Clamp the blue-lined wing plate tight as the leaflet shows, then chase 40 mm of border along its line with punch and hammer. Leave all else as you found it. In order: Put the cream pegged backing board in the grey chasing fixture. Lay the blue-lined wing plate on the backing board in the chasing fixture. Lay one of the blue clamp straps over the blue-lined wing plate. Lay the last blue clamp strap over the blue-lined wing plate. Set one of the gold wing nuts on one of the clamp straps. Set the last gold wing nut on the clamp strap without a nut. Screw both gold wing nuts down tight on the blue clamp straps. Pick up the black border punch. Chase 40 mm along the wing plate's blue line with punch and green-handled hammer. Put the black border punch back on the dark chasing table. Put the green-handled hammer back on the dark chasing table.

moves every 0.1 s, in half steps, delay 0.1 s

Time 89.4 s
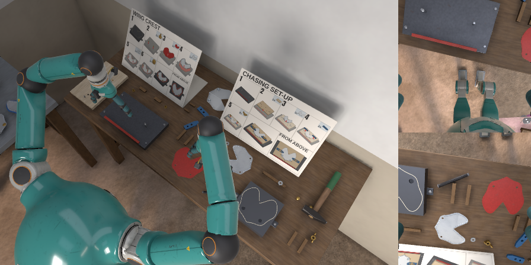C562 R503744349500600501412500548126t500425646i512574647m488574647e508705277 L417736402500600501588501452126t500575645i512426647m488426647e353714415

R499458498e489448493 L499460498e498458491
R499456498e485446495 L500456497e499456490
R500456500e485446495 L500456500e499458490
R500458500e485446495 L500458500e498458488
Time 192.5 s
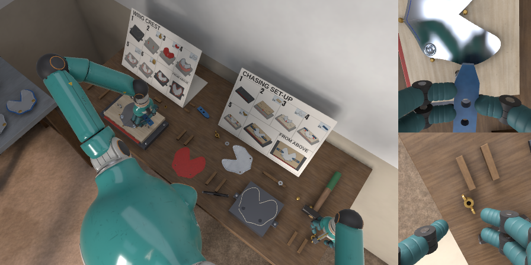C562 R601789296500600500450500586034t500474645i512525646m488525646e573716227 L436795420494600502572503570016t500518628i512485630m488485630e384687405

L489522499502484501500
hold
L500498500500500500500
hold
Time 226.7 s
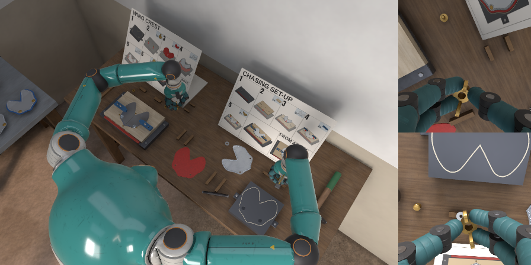C562 R567785350500600500413500550007t500489645i512513646m488514646e558717276 L466786435500600500593500537006t500512645i512491646m488487646e392741433

B484534545
B485532542
B487529539
B489526535
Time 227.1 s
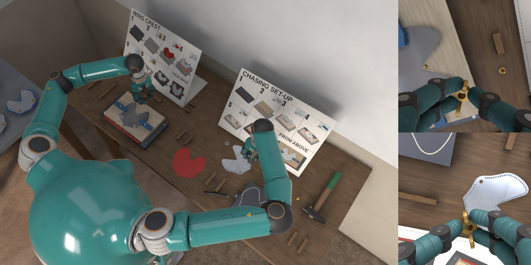C562 R544785373500600500407501537007t500489645i512513646m488514646e545717298 L432786443500600500587500549006t500512645i512491646m488487646e359741431

B490523531
B492519525
B494514519
B496509512
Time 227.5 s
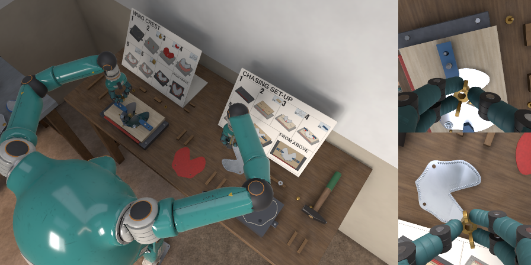C562 R526785387501600500404501528007t500489645i512513646m488514646e534717313 L408786446500600500582500557006t500512645i512491646m488487646e337741427

B498504506
hold
hold
hold
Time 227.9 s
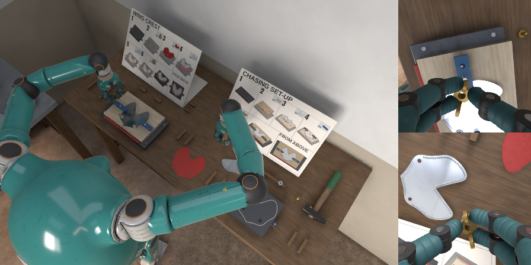C562 R522785390501600500403501526007t500489645i512513646m488514646e532717316 L402786446500600500580500559006t500512645i512491646m488487646e331741425

hold
L503528497
L509550496500502500500
L507538498
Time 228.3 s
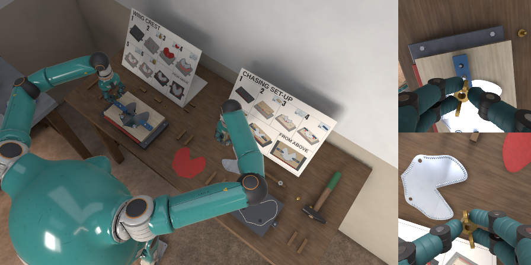C562 R522785390501600500403501526007t500489645i512513646m488514646e532717316 L403788446500600500581500559006t500512645i512491646m488487646e332742425

L502510499
hold
hold
L500502502
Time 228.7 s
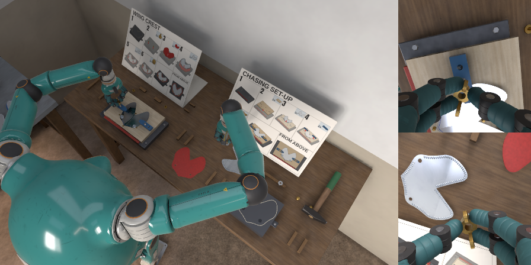C562 R522785390500600500403500526007t500489645i512513646m488514646e532717316 L403793445500600500581500559006t500512645i512491646m488487646e332744425

L500504502
L500508500
L500508500
L500508500
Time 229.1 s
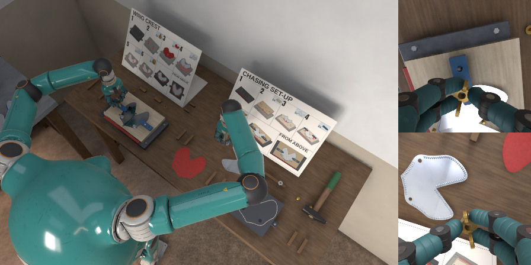C562 R522785390500600500403500526007t500489645i512513646m488514646e532717316 L403794445500600500581500559006t500512645i512491646m488487646e332745425

L500508502
L500508502
L500508500
L500508498
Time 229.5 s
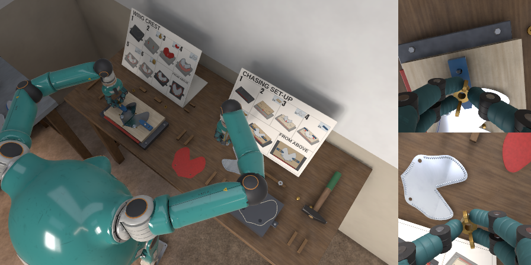C562 R522785390500600500403500526007t500489645i512513646m488514646e532717316 L403796446500600500581500559006t500512645i512491646m488487646e332746424

L500508500
L500506500
L500506500
Ri500493498m500489496 L500508500
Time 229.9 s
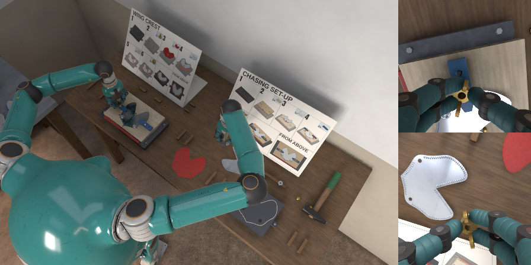C562 R522785390500600500403500526007t500489645i512513646m488514646e532717316 L403797445500600500581500559006t500512645i512491646m488487646e332746424

L500508500
L500508500
L500508500
L500510500
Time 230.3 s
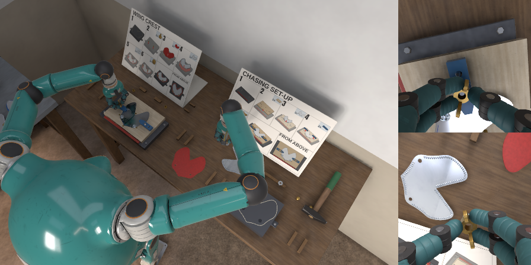C562 R522785390500600500403500526007t500489645i512513646m488514646e532717316 L403799445500600500581500559006t500512645i512492646m488487645e332747424

L500500500
hold
hold
hold
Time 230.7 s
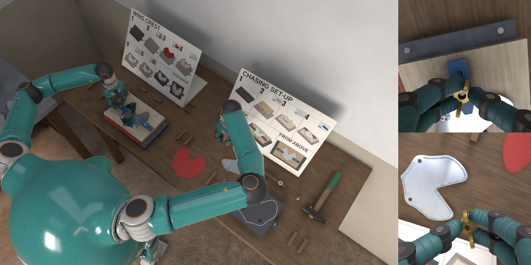C562 R522785390500600500403500526007t500489645i512513646m488514646e532717316 L403799445500600500581500559006t500512645i512492646m488487645e332747424

Li500504499m500511496
hold
R473500510500494500500 Lt500494498i500502499m500506498
R425502526500484500500 Lt500501500i500500499m500501500
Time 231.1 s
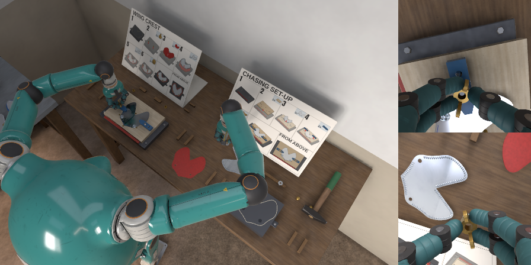C562 R521785390501600500403501525007t500489645i512513646m488514646e532717316 L403799445500600500581500559006t500512645i512491646m488487646e332747424

R389502540500478500500 Lt500502500i500499500m500499500
R380502542500478500500 Lt500503500i500497500m500498500
R382502542500478502500e471506575 Lt500503499i500496500m500497499
R384502543500476502500e463504579 L502500500t500509500i500488501m500491500
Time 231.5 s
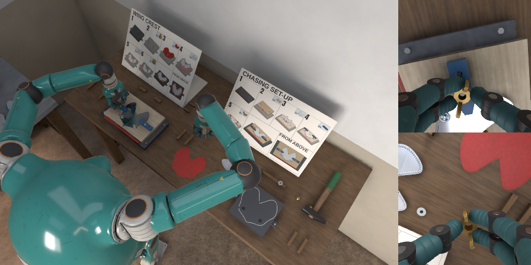C562 R498786398501600500400501510007t500489645i512513646m488514646e529719327 L403799445500600500581500559010t500515645i512490646m488484646e332747424

R382502542500476500500e456506582 Lt500508500i500486500m500489500
R382504540500476500500e450510582 Li500488501m500493501
R382502540501476502500e442510580 Li500495500m500499501
R384502541500478502500e437510579 Li500500501m500502501
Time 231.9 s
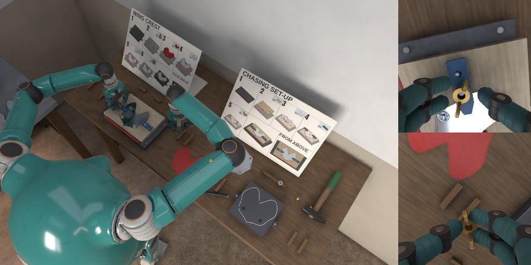C562 R471786407500600500400500491007t500489645i512513646m488514646e519720346 L404799445500600500581500559029t500523645i512477646m488475646e332747424

R382502540500478500500e426508578
R382504540502476500500e420508572 Li500501500
R391512540502476500500e418512562 Lm500501500
R405538533502478500500e423526551
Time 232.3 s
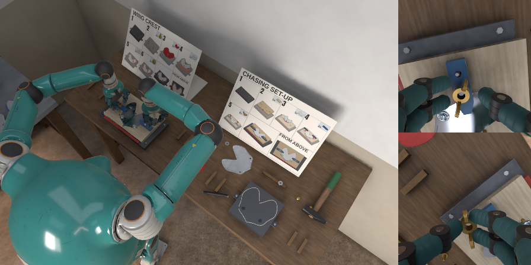C562 R446787416500600500404500473007t500489645i512513646m488514646e503722363 L404798446500600500581500559028t500523645i512478647m488477647e332747424

R434542522501484502500e446526534
R473520510
hold
hold
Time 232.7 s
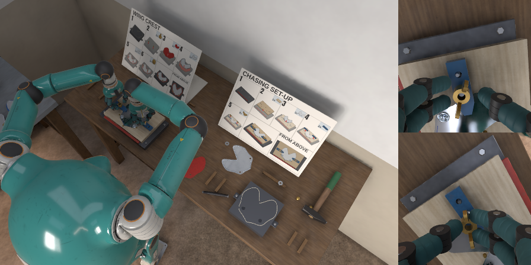C562 R434793420500600500406500465007t500489645i512513646m488514646e491726371 L403799446500600500581500559028t500523645i512478646m488478647e332747424

hold
R500502500
R500506500500500498500
R502510500
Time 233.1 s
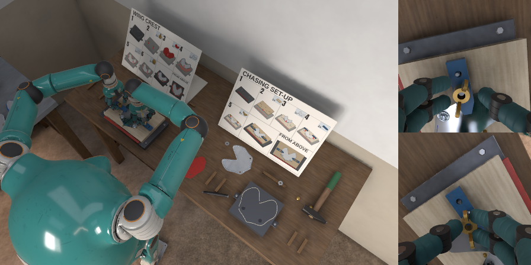C562 R434793420499600500406500465007t500489645i512513646m488514646e491726370 L403799446500600500581500559028t500523645i512478646m488478647e332747424

R502512500
R500510500
R498508500t500510496i500492497
R500506500
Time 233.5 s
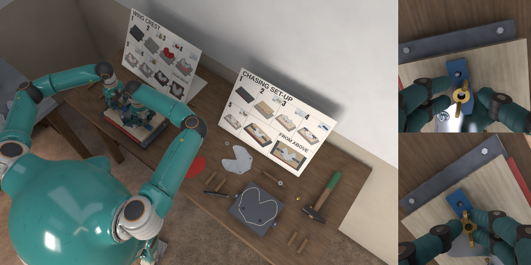C562 R434796420500600500406500465007t500489645i512513646m488514646e491728371 L404799445500600500581500559028t500523645i512478646m488478647e332747424

R500508500
R500508500
R500508500
R502508500
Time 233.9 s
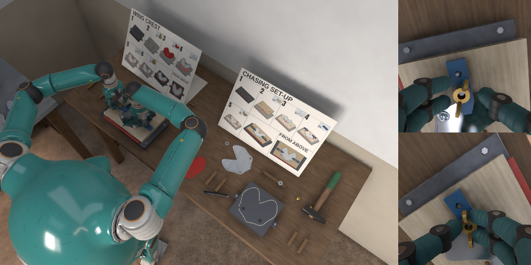C562 R434797420500600500406500465007t500489645i512512646m488514646e491729371 L403799445500600500581500559028t500523645i512478646m488478647e332747424

R502508500
R500500500
hold
hold
hold
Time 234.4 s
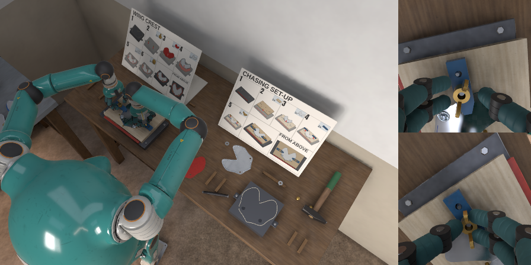C562 R434798420500600500406500465007t500490645i512512646m488514646e490729371 L404799445500600500581500559028t500523645i512478646m488478647e332747424

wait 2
Rt500509496
R501502502t500504498i500497499m500495498
Rt500499500i500501500m500501500
R502500500t500498500i500502500m500502500
Rt500497500i500503500m500503500
Rt500496500i500503500m500504500
Rt500490500i500508500m500508500
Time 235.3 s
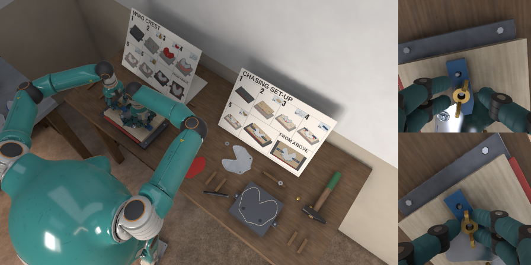C562 R434798420500600500406500465012t500487645i512516646m488517646e491729371 L403799446500600500581500559028t500523645i512478646m488478647e332747424

Ri500509500m500509500
Ri500506500m500505500
Rt500497500i500501500m500499500
hold
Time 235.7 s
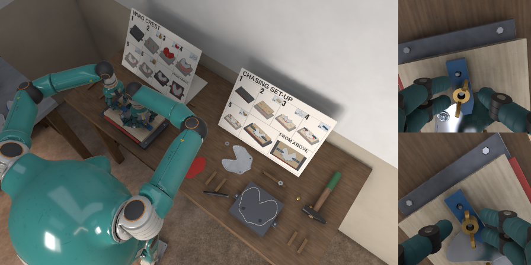C562 R434798420500600500406500465029t500478645i512523646m488525646e491729371 L404799445500600500581500559028t500523645i512478646m488478647e332747424

hold
Rm500499500
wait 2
R487480503498500500500t500494500i500505500m500505500 L495478488t500505500i500495500m500495500
R469462500 L483462477
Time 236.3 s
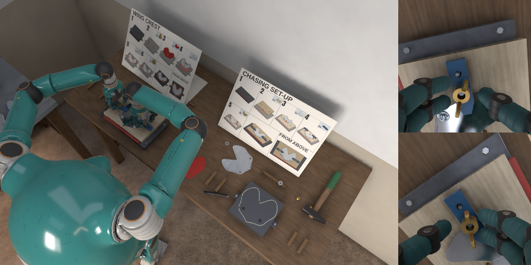C562 R434798420500600500406500465028t500477645i512522646m488522646e491729371 L403799445500600500581500559028t500523645i512478646m488478647e332747424

R443470481 L452470469
R429494463t500498500 L429494463
R450514471500498500500 L448514476
R482524491 L481524495
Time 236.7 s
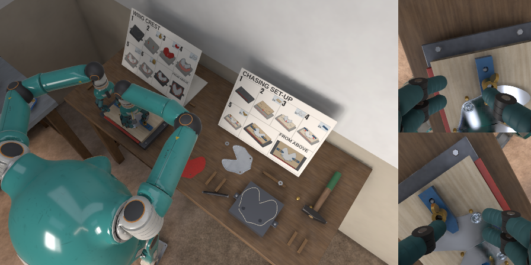C562 R423792416500600500406500465038t500472645i512527646m488526646e485727373 L394793439500600500581500559037t500528645i512473646m488473647e322744422

R500520516500496502500 L500518516500496502500
R504506534500490500500 L506506533500492502500
R512500534500488500500 L516500535500492500500
R524500529500488500500 L526500527500492500500
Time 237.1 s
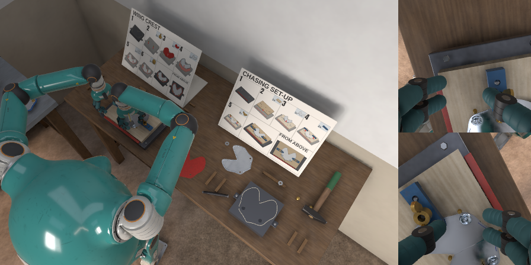C562 R421796418500600500408500461038t500472645i512527646m488527646e482729375 L392797442499600500579500561038t500528645i512473647m488473647e321745422

R537502516500490500500 L538502512500492500500
R543502503500490500500t500498501e530492489 L544502499500492500500
R541502486500488500500 L537500483500492500500t500503501
R530500471500488500500t500497501 L529500468500492500500t500504501
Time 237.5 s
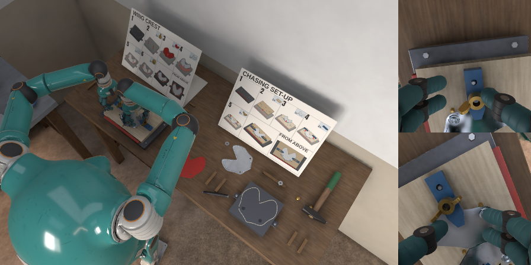C562 R428796422500600499412500453036t500473645i512527646m488527646e485729374 L399797445500600499575501566036t500526645i512473647m488473647e328746424

R517500459500488500500 L515498458500492498500
R503500457500490500500 L499500456500492500500
R485500461500490500500 L482500465500492500500
R471500470498488500500 L469500476500492500500t500497500
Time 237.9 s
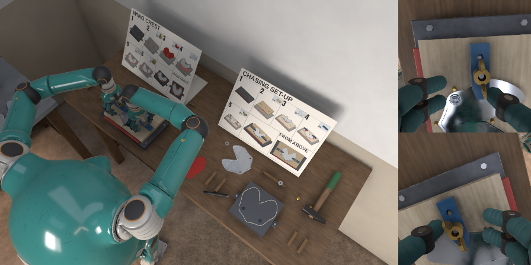C562 R432796415500600500416500445040t500470646i512527646m488527646e492728370 L403797437500600500571500571042t500532646i512473646m488473647e330748424

R460500486498488500500t500503499 L463502491500492500500t500496499
R460500502500490500500 L462502505500492500500t500495499
R466500518500488500500t500505499 L468502521498490500500t500495499
R475498533500488500500t500504499 L479500534498490501500t500496499
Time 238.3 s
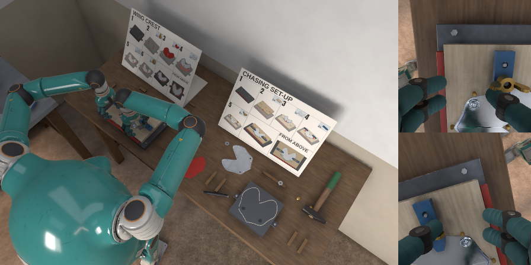C562 R425796411501600499421500439041t500469646i512527646m488527646e489728372 L396797435500600501566500575040t500530646i512473646m488473647e322747422

R490500539501488502500t500503500 L495500542500490502500t500498500
R509502539501488502500t500501500 L512500540502492500500
R527502532500488500500t500499501 L527502530500492500500
R538500520500488498500t500497501 L537502516500492500500t500503501
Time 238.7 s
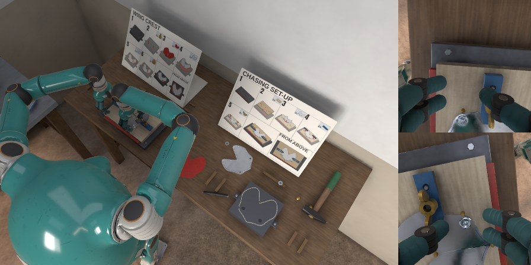C562 R423796418500600500427500432034t500475645i512527646m488527646e484729374 L394797442500600500561500579034t500524645i512473646m488473647e323747422

R543500503500490500500t500496501 L542502498500490500500t500505501
R541502486500490500500t500496501e536492482 L541500484500492500500t500505501
R532502471500488500500t500496501 L530500471500492500500t500505501
R520500462500488500500t500496500 L518498461500492498500t500503500
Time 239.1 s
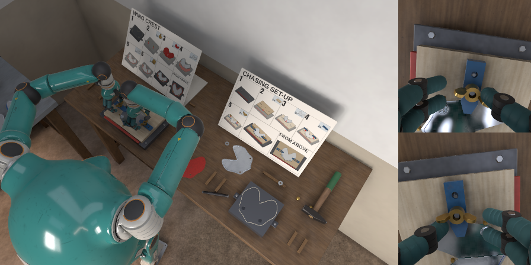C562 R431796419500600500433500426036t500474645i512527646m488527646e489729372 L402797443499600500555501583037t500527645i512473646m488473647e331748424

R500502459500488500500t500498500 L499502456500492500500t500501500
R485500461500490500500 L483500461500492500500
R472500470498490500500t500502500 L469500476500492500500t500497499
R465500485498488500500t500504499 L463500491500492500500t500496499
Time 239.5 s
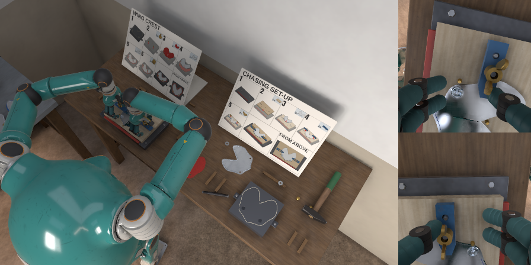C562 R432796411501600500440501420042t500468646i512527646m488527646e494728369 L403797435500600500550500587043t500533646i512473646m488473647e330749423

R461500500500488500500t500505499 L463502507498492500500t500495499
R461500517500488502500t500506499 L465502522498490500500t500495499
R475500533500488502500 L477500535500490502500t500496500
R490500541500488500500 L493502542500490502500
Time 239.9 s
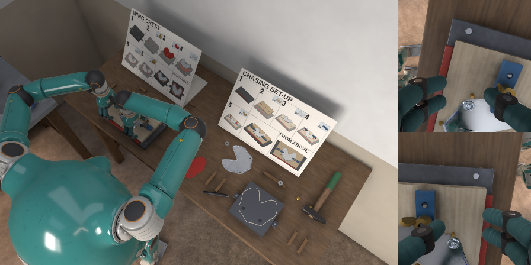C562 R426797410501600500447500415038t500472645i512527646m488527646e489729371 L396797435500600500545500589038t500528645i512473646m488473647e323748422

R510500540502488500500 L515502539500492500500
R526500534502488500500 L529502530500492500500t500503501
R538502520500488500500t500497501 L539500516500492500500t500504501
R544502505500488500500t500496501 L543500503500492500500t500505501
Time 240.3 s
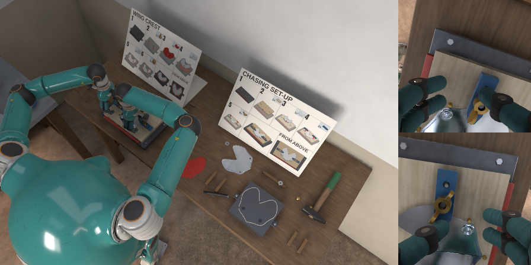C562 R426796418500600500455500411035t500475645i512527646m488527646e486729373 L397798442500600499538501592034t500524645i512473646m488473647e326748423

R540500488500490500500t500496501e535492484 L539500485502492500500t500505501
R534500474500490500500t500496501e536490482 L530500471502492500500t500504500
R520502462500488500500 L516500461500492500500t500502500
R505502458500488500500t500499500 L500500459499492498500
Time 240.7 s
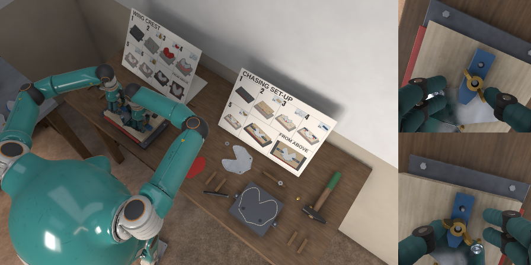C562 R435797416500600500463500407039t500471646i512527646m488527646e493728370 L405798440499600500532500595040t500530646i512473646m488473647e333749424

R487502462498490500500 L485502463498492500500
R472500470498490500500t500503499 L470500472500492500500t500497499
R462500486500488500500 L464500489500492500500t500495499
R461500500500488500500t500506499 L461502507500490500500
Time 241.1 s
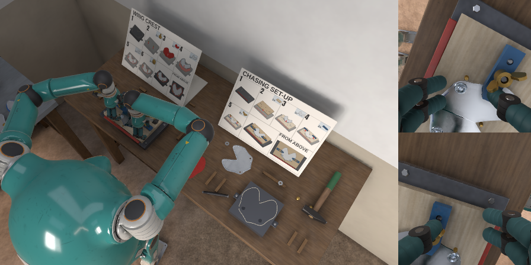C562 R433797409501600500471500404043t500467646i512527646m488527646e495728368 L403798433500600500526500596043t500533646i512473646m488473647e329750423

R461500517500488502500 L467500523500490500500t500495500
R473500532500488500500 L475502535500490502500t500497500
R492500541500488500500 L493502542500490502500
R510500542500488500500 L512502540500492500500t500502500
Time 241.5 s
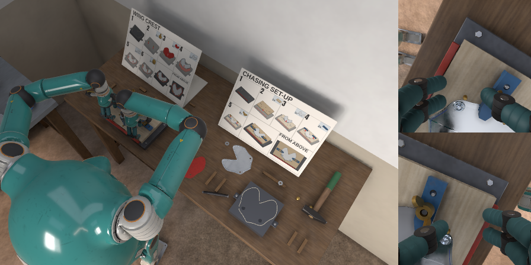C562 R426797411501600500479500402035t500475645i512527646m488527646e489729371 L396798436500600500520500598035t500525645i512473646m488473647e324750422

R526500534500488500500 L529500530500492500500t500504501
R538500522502488500500t500497500 L538500520500492500500t500505501
R544502505502488500500t500496501 L541500502500492500500t500505501
R542502490500490500500t500496501 L541500486500492500500t500504501
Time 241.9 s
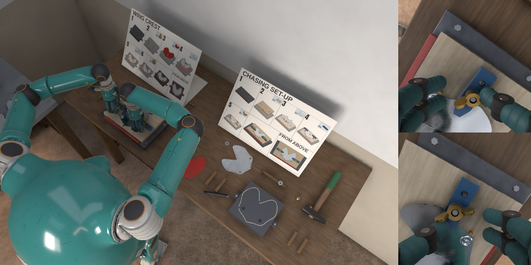C562 R430797418501600500489500401035t500475645i512527646m488527646e489729371 L401798443500600500513500599035t500525645i512473646m488473647e330749423

R533500475500490500500t500497501e534490482 L532500471500492498500t500503501
R522500464500488500500 L518500463500492498500t500501500
R504500460500488500500 L500500461500492500500
R489502462498490500500 L485502463500492500500t500497499e480498497
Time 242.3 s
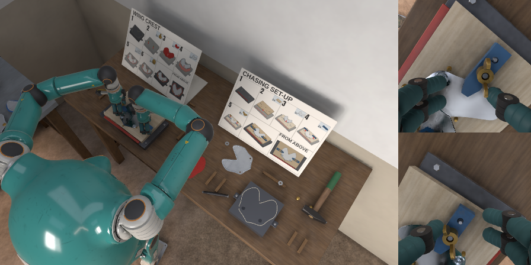C562 R438797414500600501497501400041t500469646i512527646m488527646e496728367 L408798438500600500507500600042t500532646i512473646m488473647e335751424

R474502471498490500500t500503499 L472502474498492500500t500495499e468484498
R463500482500488500500t500505499 L462500486498492501500t500494499e462484496
R457500499500486502500t500505499 L462500505500490502500t500494499
R462500519500488502500 L464502522500490500500t500496499
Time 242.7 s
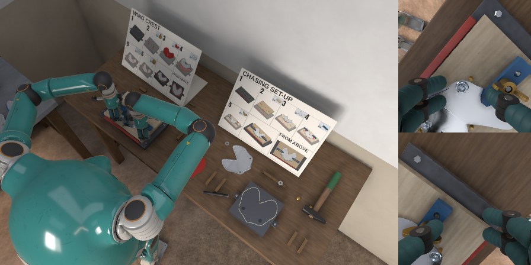C562 R434797408501600500505500400040t500470646i512527646m488527646e496728367 L403798432500600500501500600040t500530646i512473646m488473647e329749423

R475500533500488500500 L477502535500490500500
R490500541500488500500 L491502543500490500500
R507500539500490500500 L511500538500492500500t500503501
R519502530500490500500t500497501 L522500528500494500500t500504501
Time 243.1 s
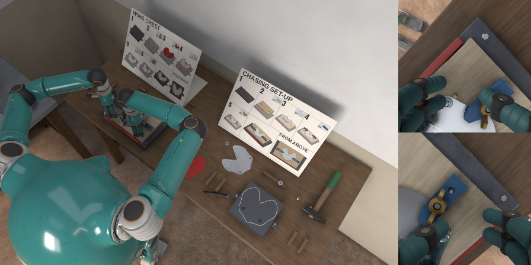C562 R428797413501600500514500401035t500475645i512527646m488527646e490728371 L398798438500600500493500600034t500524644i512473646m488473647e325748422

R524502521502492500500t500496501 L524500519500494500500t500505502
R522500512502494500500t500495501 L520500509t500505501
R515500506 L514500503t500505501
hold
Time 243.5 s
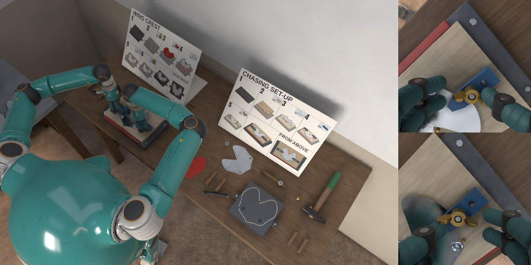C562 R432797418500600500521500402037t500473645i512527646m488527646e490729371 L402798442500600500489500599037t500527645i512473646m488473647e330748423

Rt500498500 L504500501500500500500
hold
R502500500500504500500t500504500i500497500m500496500 L502500499500502500500t500497500i500504500m500505500
R498500500500516500500t500511500i500491500m500495500 L500500498500510500500t500490500i500505500
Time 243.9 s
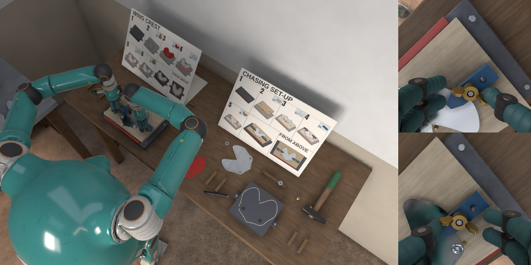C562 R433797418500600500521500402040t500470646i512527646m488527646e491729370 L403798443500600500489500599039t500529646i512473646m488473647e331748424

R494502499498526500500 L500500500500516500500m500505500
R496502499498520500500t500506499i500496500m500495500 L501502502500512498500t500494500i500505500m500505500
R500502502t500506499i500497500m500495500 L501502502t500494499i500505500m500505500
R501500504t500502499i500501500m500499500 L503500503t500498499i500502500m500501500
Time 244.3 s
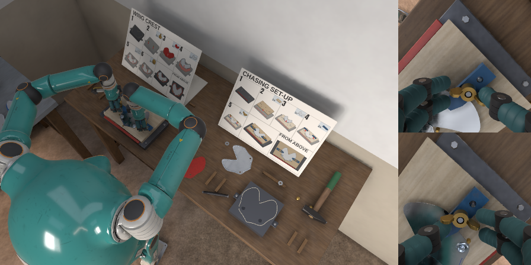C562 R432797419500600500509500400026t500477646i512519646m488522646e490729371 L402798444500600500496500600028t500523646i512478646m488478647e331748424

R500500506500506500500t500505499i500498500m500499500 L503500505500506500500t500493498i500502499m500503499
R500500506500532500500t500510497i500494498m500496498 L501500504500532500500t500489497i500505498m500506498
R499500506500560500500t500513495i500490497m500492497e495494505 L499500504500560500500t500485495i500509497m500510497
R499500504500572500500t500513495i500490497m500491497 L502500500500572500500
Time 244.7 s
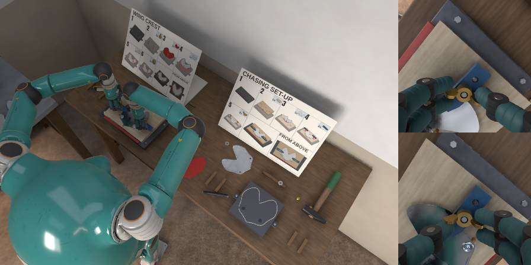C562 R432798420500600500498500400020t500481645i512518646m488519646e489730371 L402799445500600500506500600020t500519645i512482646m488482646e331747424

R500498502500574500500 L502498500500576500500i500506499m500507498
R501498502500574500500t500504499i500495499m500498500 L504498501500576500500t500496499i500501500m500503499
R501498502500572500500t500501500i500496499m500501501 L504498499500574500500t500501500i500498501m500501500
R502498500500572500500t500499501i500498500m500503502 L504498499502574500500t500500501
